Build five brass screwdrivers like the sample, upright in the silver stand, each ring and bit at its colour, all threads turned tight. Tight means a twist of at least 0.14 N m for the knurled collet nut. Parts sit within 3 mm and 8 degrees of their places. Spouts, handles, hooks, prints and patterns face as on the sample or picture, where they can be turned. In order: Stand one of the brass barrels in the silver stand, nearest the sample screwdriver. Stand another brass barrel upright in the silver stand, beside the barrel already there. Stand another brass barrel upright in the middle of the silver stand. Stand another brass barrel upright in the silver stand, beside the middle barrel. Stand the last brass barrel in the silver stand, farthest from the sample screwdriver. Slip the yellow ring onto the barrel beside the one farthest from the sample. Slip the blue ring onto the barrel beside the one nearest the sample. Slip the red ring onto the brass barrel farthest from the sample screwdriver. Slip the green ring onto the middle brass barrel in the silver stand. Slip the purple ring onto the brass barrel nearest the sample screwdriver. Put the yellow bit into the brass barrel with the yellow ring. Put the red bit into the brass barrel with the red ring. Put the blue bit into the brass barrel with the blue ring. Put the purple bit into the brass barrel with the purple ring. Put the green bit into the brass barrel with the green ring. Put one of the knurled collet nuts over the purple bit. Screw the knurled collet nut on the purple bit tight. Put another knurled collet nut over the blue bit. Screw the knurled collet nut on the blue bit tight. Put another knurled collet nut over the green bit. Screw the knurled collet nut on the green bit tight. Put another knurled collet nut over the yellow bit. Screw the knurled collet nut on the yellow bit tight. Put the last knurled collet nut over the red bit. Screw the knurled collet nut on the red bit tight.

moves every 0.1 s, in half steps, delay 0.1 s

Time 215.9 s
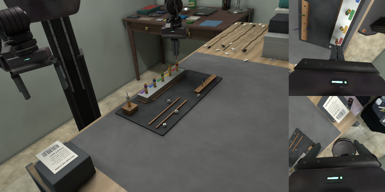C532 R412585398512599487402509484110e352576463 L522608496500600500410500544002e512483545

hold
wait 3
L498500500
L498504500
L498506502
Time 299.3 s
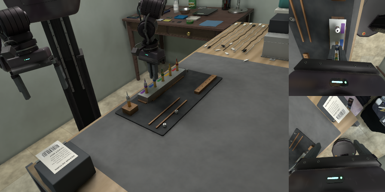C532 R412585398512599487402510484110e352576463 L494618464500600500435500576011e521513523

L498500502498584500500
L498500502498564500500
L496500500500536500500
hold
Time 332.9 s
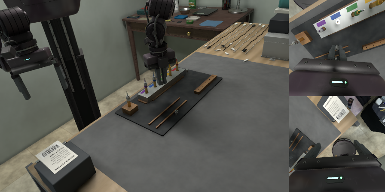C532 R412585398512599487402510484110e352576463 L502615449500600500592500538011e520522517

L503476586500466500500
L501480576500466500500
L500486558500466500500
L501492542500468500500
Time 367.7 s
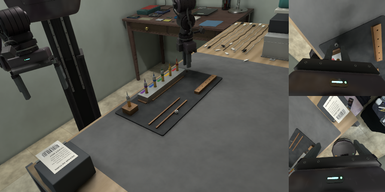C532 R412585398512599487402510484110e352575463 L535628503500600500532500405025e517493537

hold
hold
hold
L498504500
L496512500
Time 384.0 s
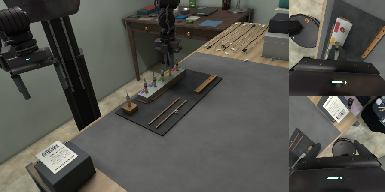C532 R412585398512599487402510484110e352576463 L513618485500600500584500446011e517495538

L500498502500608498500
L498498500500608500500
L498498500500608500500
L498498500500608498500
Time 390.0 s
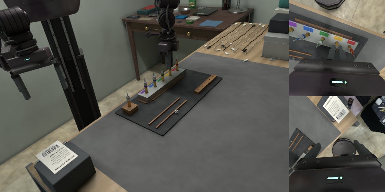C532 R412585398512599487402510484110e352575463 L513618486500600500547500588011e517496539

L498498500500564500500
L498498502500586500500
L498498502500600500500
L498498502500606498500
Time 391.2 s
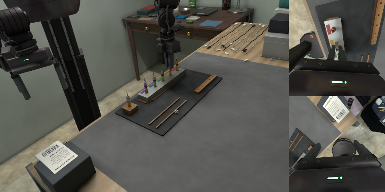C532 R412585398512599487402510484110e352576463 L513618485500600500547500412011e517495538

L498498502500608500500
L498498502500608498500
L498498500500608498500
L498498500500608500500
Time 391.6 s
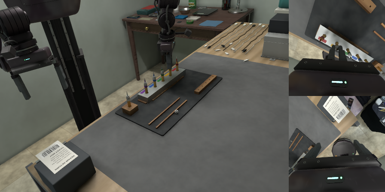C532 R412585398512599487402510484110e352576463 L513618486501600500467500406011e517495538

L498498502500608500500
L498498502500606500500
L498498502500606500500
L498498500500608500500
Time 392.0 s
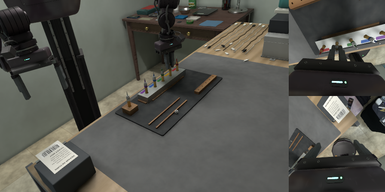C532 R412585398512599487402510484110e352576463 L513618486500600500408500460011e518495537

L498498502500608500500
L498498502500608500500
L498498502500608498500
L498498500500608498500
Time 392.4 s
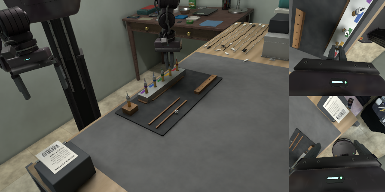C532 R412585398512599487402510484110e352576463 L513618486500600500408500540011e518494537

L498498500500604500500e500508504
L498498500500588500500
L498498500500568500510
L498498502500542500500
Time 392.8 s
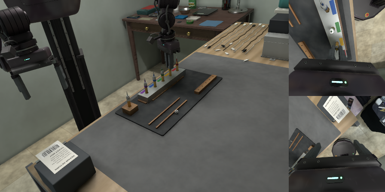C532 R412585398512599487402510484110e352576463 L513618485500600500458500591011e518495537

L498498502500520500500
hold
hold
hold
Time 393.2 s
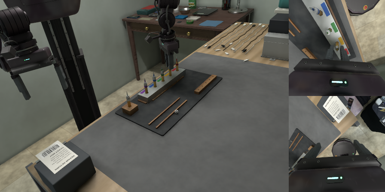C532 R412585398512599487402510484110e352576463 L513618485500600500471500596021e518494537

hold
L498498502500466500500
L498498500500428500500
L498498500500406498500
L498498502500398498500
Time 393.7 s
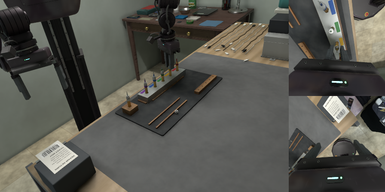C532 R412585398512599487402510484110e352576463 L513618485500600500447500585021e518495537

L496498502498394500500
L496498502498392500500
L498498502500392500500
L498498502500392500500
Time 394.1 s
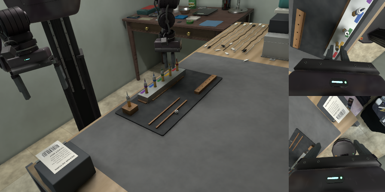C532 R412585398512599487402510484110e352576463 L513618485500600500402500521021e517495537

L498498500500392500500
L498498500500392500500
L498498502500390500500
L498498502498392498500
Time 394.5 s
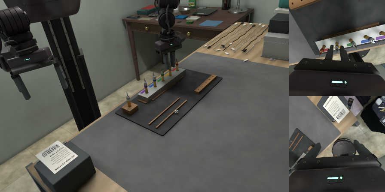C532 R412585398512599487402510484110e352576463 L513618485500600500419500442021e518495538

L498498502498392498500
L496498502500392500500
L498498500500392500500
L498498500500390500500
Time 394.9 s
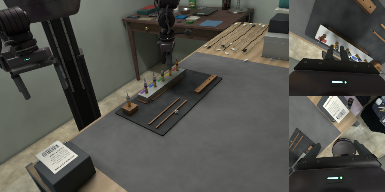C532 R412585398512599487402510484110e352576463 L513618486500600500488500401021e517495538

L498500502500392500500
L498500502500392500500
L498498502498392500500
L496498502498392500500
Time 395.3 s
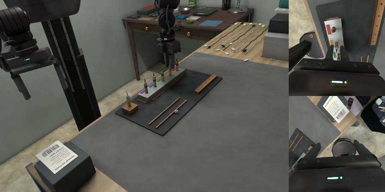C532 R412585398512599487402510484110e352576463 L513618485500600500565500424021e517496538

L496498500500392500500
L498498500500392500500
L498498502500392500500
L498498502500392500500
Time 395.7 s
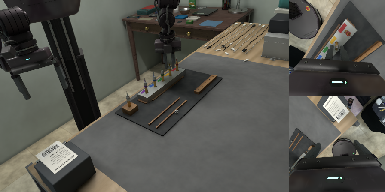C532 R412585398512599487402510484110e352576463 L513618485500600500600500497021e517496538

L498498502500392500500
L498498502500396500489
L498498502500414500500
L498498502500438500500
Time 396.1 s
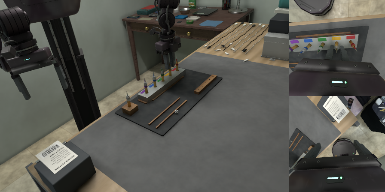C532 R412585398512599487402510484110e352576463 L513618485500600500571500571021e517496538

L498498500500466500500
hold
hold
hold
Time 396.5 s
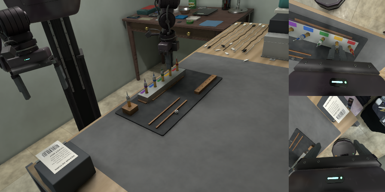C532 R412585398512599487402510484110e352576463 L513618485500600500547500588012e517496538

hold
hold
L496498502498528500500
L496498502500556500500
L498498502500576498500e500508504
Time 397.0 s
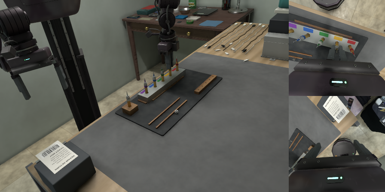C532 R412585398512599487402510484110e352576463 L513618485500600500554500584012e517496538

L498498502500588500500
L498498502500592500500
L498498502500592500500
L498498502500594500500
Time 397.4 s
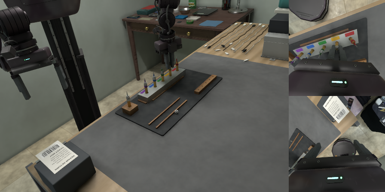C532 R412585398512599487402510484110e352576463 L513618485500600500594500535012e517496539

L498498502500594498500
L498498502500592498500
L498498502500594500500
L500498502500594500500
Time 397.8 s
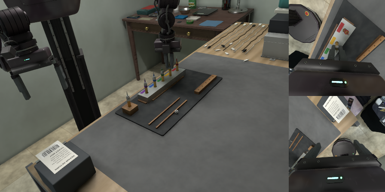C532 R412585398512599487402510484110e352576463 L513618485500600500594500465012e517496539

L500498502500590498500
L498498502500576498500
L498498500500558500500
L498498500500534500500
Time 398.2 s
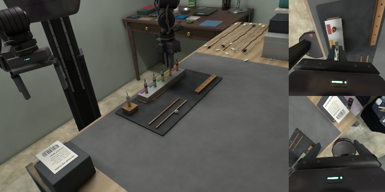C532 R412585398512599487402510484110e352576463 L513618486500600500553500415012e517495538

hold
hold
hold
hold
hold
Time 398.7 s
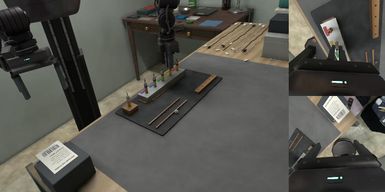C532 R412585398512599487402510484110e352576463 L513618485500600500539500408012e517495538

L498498500
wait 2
L498498500500532500500
L498498500500562500500
L500498500500568500500
L500498500500560498500
